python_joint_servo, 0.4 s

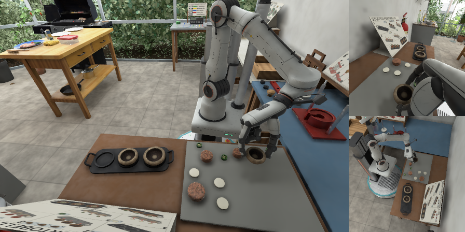R joints -50 -9 129 -73 89 133, 452 171 95, 47 8 -88, 17 -99 0, 39, tips 22 24 176, 21 107 178, 9 62 90, -14 59 81, -31 59 73. Torso joints 340. Camera 890 -6 580, -75 -22 -63, -25 97 -3
arm.servo_j([-0.878, -0.150, 2.244, -1.277, 1.556, 2.322])
arm.gripper.move(0.039)
arm.move_thumb(0.022, 0.024, 0.176)
arm.move_index(0.021, 0.107, 0.178)
arm.move_middle(0.009, 0.062, 0.090)
arm.move_ring(-0.014, 0.059, 0.081)
arm.move_little(-0.031, 0.059, 0.073)
torso.move(0.340)

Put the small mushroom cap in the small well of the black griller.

arm.servo_j([-0.664, -0.221, 2.296, -1.288, 1.536, 2.290])
arm.gripper.move(0.025)
arm.move_thumb(0.022, 0.034, 0.175)
arm.move_index(0.023, 0.098, 0.177)
arm.move_middle(0.009, 0.064, 0.088)
arm.move_ring(-0.015, 0.060, 0.080)
arm.move_little(-0.031, 0.060, 0.072)
